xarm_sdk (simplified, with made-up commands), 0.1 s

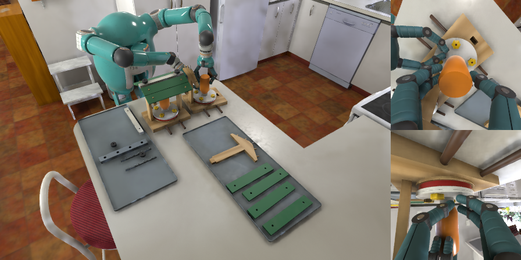R 535 155 71, 82 25 -52, -29 96 0, 3, tips 0 -11 145, 12 8 146, -12 10 146. L 585 147 141, 0 0 -100, 90 43 0, 49, tips 0 33 145, 12 -33 146, -12 -33 146. Base. Camera 1431 -642 874, -55 47 -69, 65 76 0
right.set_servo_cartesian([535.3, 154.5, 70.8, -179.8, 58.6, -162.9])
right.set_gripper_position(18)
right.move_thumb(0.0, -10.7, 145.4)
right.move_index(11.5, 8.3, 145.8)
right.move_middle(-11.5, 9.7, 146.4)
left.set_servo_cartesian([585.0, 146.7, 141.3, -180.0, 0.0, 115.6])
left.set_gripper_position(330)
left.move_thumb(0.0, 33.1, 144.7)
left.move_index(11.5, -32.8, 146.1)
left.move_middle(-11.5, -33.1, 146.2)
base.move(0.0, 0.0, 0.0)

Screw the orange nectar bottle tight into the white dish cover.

right.set_servo_cartesian([535.2, 153.5, 66.3, -179.4, 58.1, -162.5])
right.set_gripper_position(25)
right.move_thumb(0.0, -11.0, 145.0)
right.move_index(11.5, 11.3, 147.8)
right.move_middle(-11.5, 9.9, 146.3)
left.set_servo_cartesian([585.7, 147.5, 140.3, -180.0, 0.0, 115.6])
left.set_gripper_position(303)
left.move_thumb(0.0, 34.1, 145.7)
left.move_index(11.5, -28.8, 146.3)
left.move_middle(-11.5, -33.1, 147.2)
